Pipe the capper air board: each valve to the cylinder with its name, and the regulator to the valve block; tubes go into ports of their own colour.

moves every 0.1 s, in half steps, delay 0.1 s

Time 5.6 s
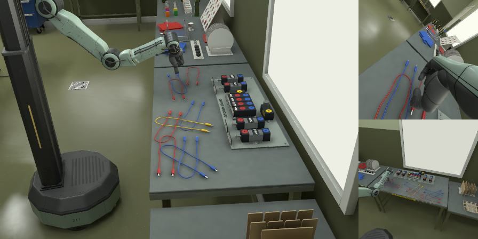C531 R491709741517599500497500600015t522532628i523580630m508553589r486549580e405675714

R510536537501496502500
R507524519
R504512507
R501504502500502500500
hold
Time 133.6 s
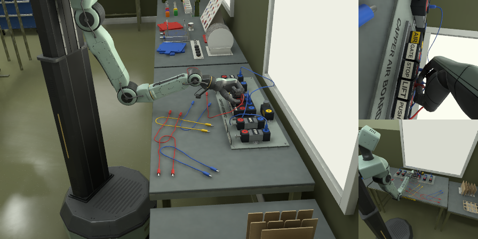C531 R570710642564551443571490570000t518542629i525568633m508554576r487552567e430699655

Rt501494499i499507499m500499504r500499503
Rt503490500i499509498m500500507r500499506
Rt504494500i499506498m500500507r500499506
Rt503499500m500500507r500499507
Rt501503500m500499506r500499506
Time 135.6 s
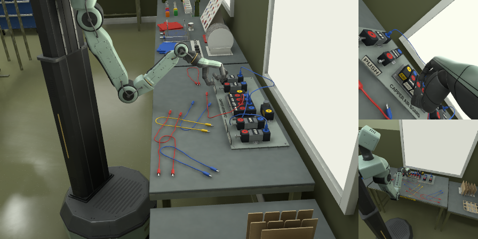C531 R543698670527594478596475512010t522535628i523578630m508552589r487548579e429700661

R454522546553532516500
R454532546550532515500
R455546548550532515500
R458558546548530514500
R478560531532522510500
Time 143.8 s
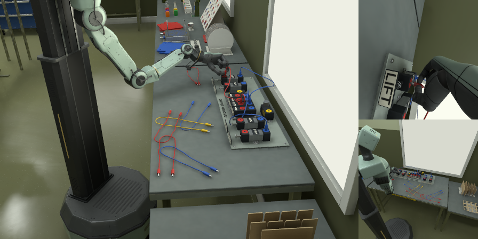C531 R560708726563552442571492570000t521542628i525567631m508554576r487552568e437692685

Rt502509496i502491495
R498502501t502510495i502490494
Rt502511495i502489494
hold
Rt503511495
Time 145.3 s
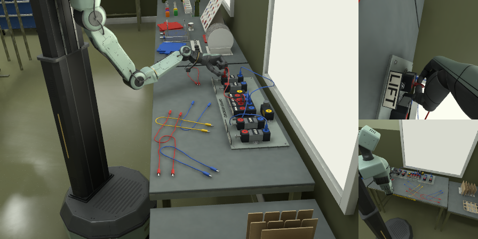C531 R559710726566550444570487570000t520543628i524567632m508554576r487551568e435693684

R493550495505500497500t506527483i507473479
R495542494
R497534495
R502518499493502508500
R505502502488502513500
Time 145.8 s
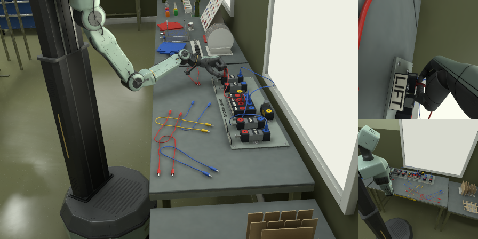C531 R559712726567550445570484570000t518545627i524568633m508554576r487551567e433694683

R505500502
hold
hold
R503498501
R503496501t506521488i505478484
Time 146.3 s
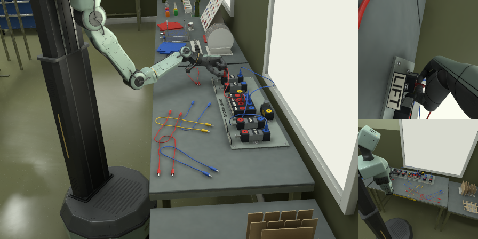C531 R559711727564551442571490570000t519544628i524567632m508554576r487551567e435693684

Rt502507497i502492496
R502496499t499500500i500501500
Rt499499500
hold
Rt500499499i500501500
Rt500497500i500503500
R502498499t501493500i499509499m500499504r500499503
Rt502490500i498511498m500499507r500498507
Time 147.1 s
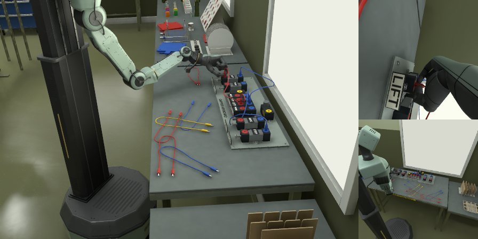C531 R560711727564551442571490570001t519541628i524570633m508554576r487551567e435693685

Rt502495500i499506498m500500507r500497508
R496498502i500501499m500500507r500499507
R483482506t501499501i500501500m499500506r500500505
R463464507502502499500t501499501i500501500m499499505
R444450486505508502500m500500503r500500502
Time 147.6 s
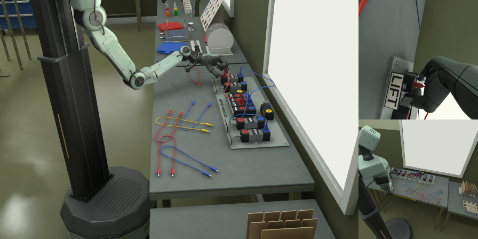C531 R558709727564551442571490570012t521534628i523578630m508553586r487549577e435693685

R433444456511516503500m500500502
R432442433515522503500
R437448420518524504500
R446460408520528503500
R454468400521532503500
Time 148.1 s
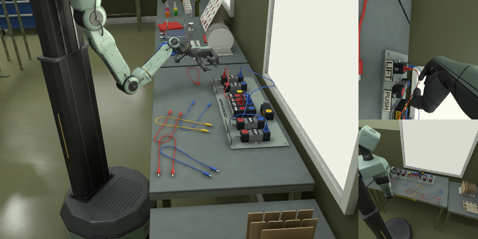C531 R541695715555559441580484558014t522533629i523580631m508553589r487549579e426698679

R463478393521534503500
R470486389523536502500
R478494386525538501500
R481498384524538499500
R485504382526540498500
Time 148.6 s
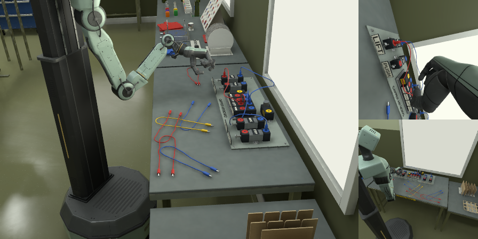C531 R530690686536574443593475526014t522533629i523580631m508553589r487549579e421701670

R489506382528542497500
R491510381527544495500
R493512380527546495500
R495512381528546493500
R495512381527546491500
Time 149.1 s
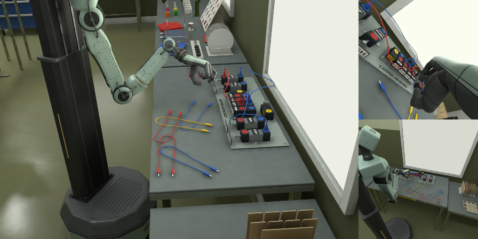C531 R526693651517588456593471477014t522533629i523580631m508553589r487549579e421702661

R493514380526548489500
R493514380525548487500
R495516379525548487500
R495516379525548487500
R493516380522548486500
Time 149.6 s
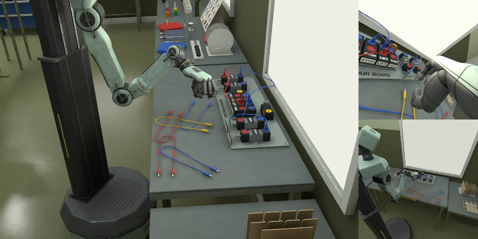C531 R524697623511595473573473437014t522533629i523580631m508553589r487549579e424701655

R493516380520548486500
R493518380519546484500
R494518382517546485500
R494520382517544485500
R494520382515542486500
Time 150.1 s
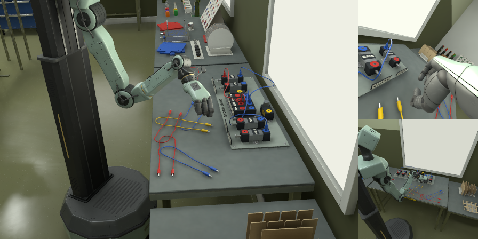C531 R523702591516598487535482408014t522533629i523580631m508553589r487549579e430699646

R494520382513540486500
R494520382511538486500
R492520383509536487500
R493522385509534487500
R495526386507530487500
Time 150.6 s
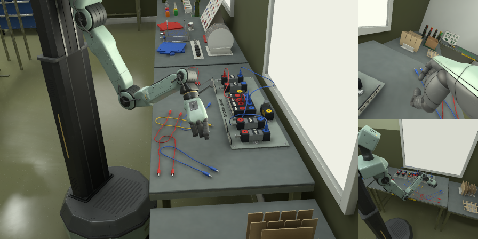C531 R521707560525597493498493400014t522533629i523580631m508553589r487549579e437694633

R494530391506526490500
R494536413505520493500
R494538440502512495500
R496530466
R498520483
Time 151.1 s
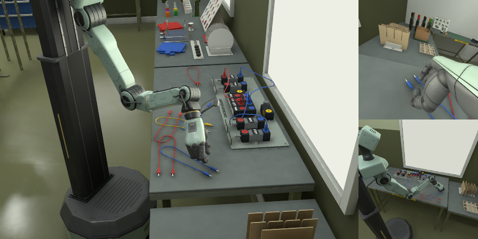C531 R521716535532595494478501402014t522533629i523580631m508553589r487549579e441688621

R498510492
hold
hold
hold
R521520496
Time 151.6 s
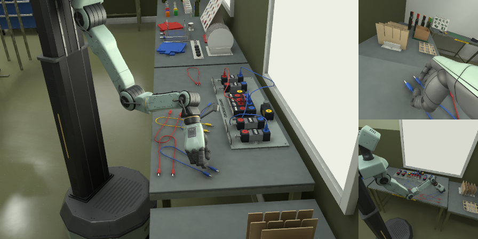C531 R520718533532595493477500403014t522533629i523580631m508553589r487549579e441688620

R537540493
R529544492
R513536495
R504518498
R498508501
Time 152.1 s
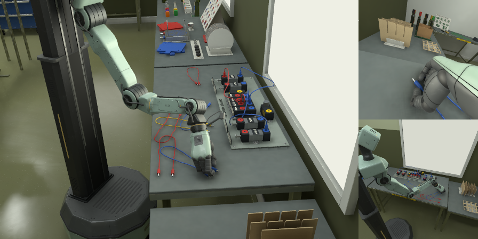C531 R526727531532595493477500403014t522533629i523579630m508553590r487549579e444686619

hold
Rt500502500i499499501
Rt500505500i500495501
Ri500495500
Ri501494500
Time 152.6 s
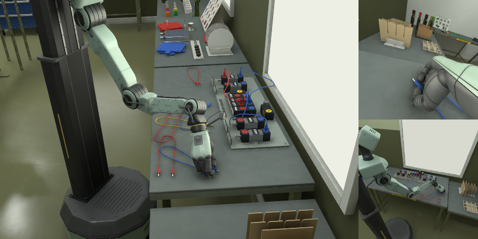C531 R526727531532594492477500403009t522536629i523576631m508553590r487549579e444686619

Ri501495500
Rt500501500i501495500
Rt500502500i501495500
Rt500503500i500495500
Rt500499500i500499499
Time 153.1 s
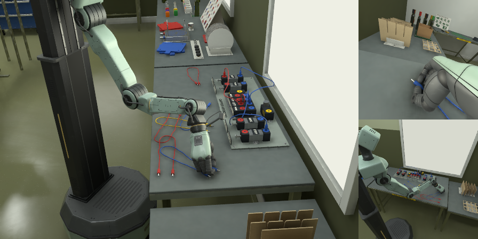C531 R526727531532594493477500403002t523539628i525569631m508553590r487549579e444686619

Rt500501499i500498498m500500499r500500499
Rt500503498i500497497m500500496r500500496
Ri501496498
Rt500503499m500500496r500500496
R498496501t501505499i501495499m500500496r500500497
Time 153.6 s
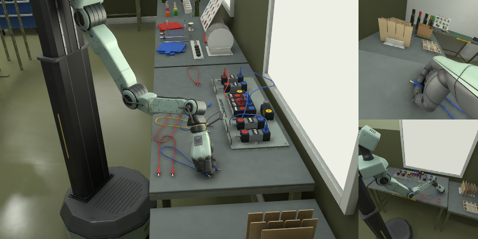C531 R526727531532595493477500403001t522540627i525567629m508553586r487549575e444686619

R496486502m500500496r500500497
R490476503t500504499i500497499m500500496r500501497
R484472504t500502500i500498500m500500496r500501497
R478472505r500501498
R476474506i500498499m500500499
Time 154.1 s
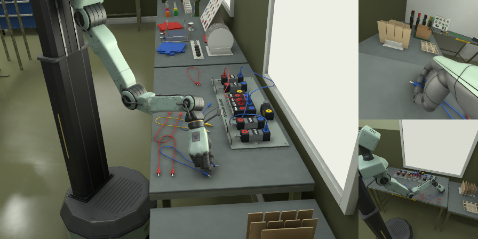C531 R523722532532594493477500403000t522540628i525567631m508553580r487550571e443687619

R484484504m500500501r500500501
Rt501504499i501497499
hold
hold
Ri500496498
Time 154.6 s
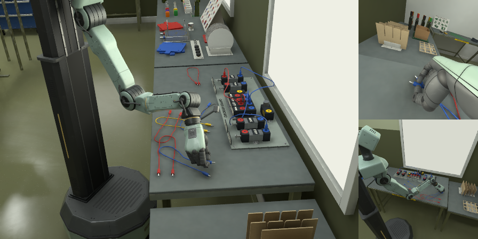C531 R521720533532594493477500403000t522541628i525567631m508553580r487550571e441688620

hold
R503490510t501505498i501494497
R507474528t501508497i501492496m500500499r500501499
R514456549495492503500m500501498r500501498
R517440568486480507500t502509496i502491495m500501497r500501497
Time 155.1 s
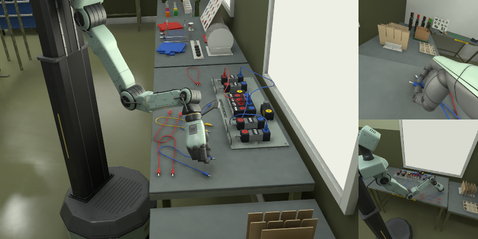C531 R522715537532594493478500402000t522541628i525566631m508553579r487550571e441688621

R520432579479466511500t502510495i502490494
R522430583473456514500t502512495i502489494m500500498
R522438583470450515500t502514494i502487493r500501499
R522446583466446517500t503515493i503486492
R526456581466446517500t503516492i502484490
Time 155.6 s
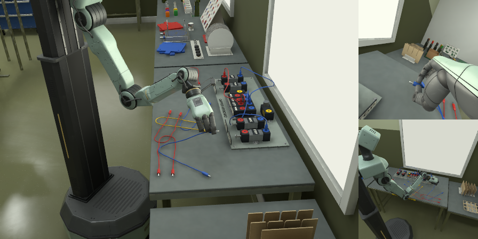C531 R527697558526595480517475405000t522542629i527565631m508554576r487552568e438693633

R529464579468446516500t503516491
R535472574468446516500
R548480568468446516500
R560484559467446515500
R566488550467446515500
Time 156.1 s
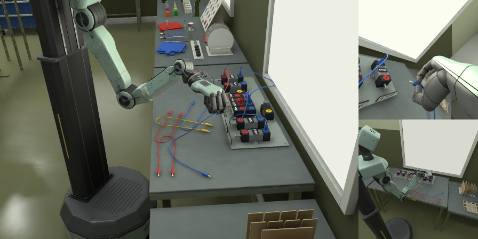C531 R538689578525589463564456438000t522542629i526565631m508554576r487552568e433697641

R570492545468444516500
R574494539468444516500
R579496536467446515500
R581498535467446515500
R583498536467444515500
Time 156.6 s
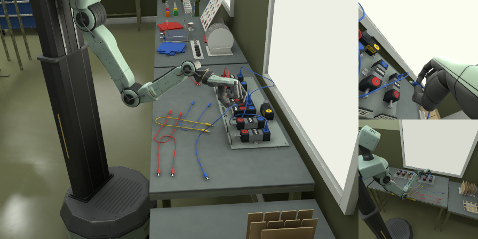C531 R558686589534580450590457493000t522542629i526565631m508554576r487552568e439695641

R586496537467444515500
R589496538470446515500
R592498540470448515500
R582520537471450515500
R557558529473452514500
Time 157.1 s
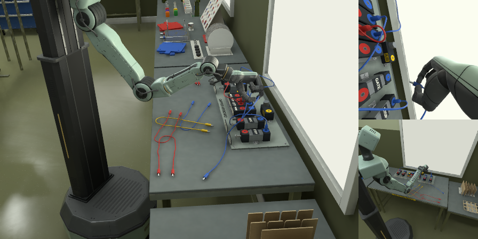C531 R585687601550569447582481553000t522542629i526565631m508554576r487552568e457683636

R532578515480462510500t504517491i502485490
R513572504488478504500
R502556499494490501500
R497538499498496501500t504515493i503487492
R498518501t503510495i502491495m500501499r500500499
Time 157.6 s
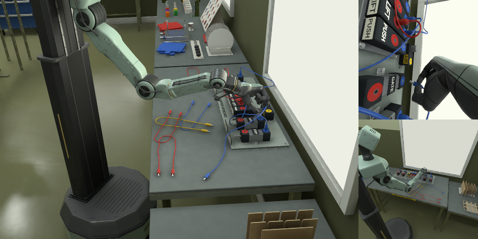C531 R589703603557565450571492570000t523542629i525565631m508554576r487552568e458682635

Rt502508496i501493496
hold
hold
R500510500490500489500t501507497
R499520503478502480500i501494497
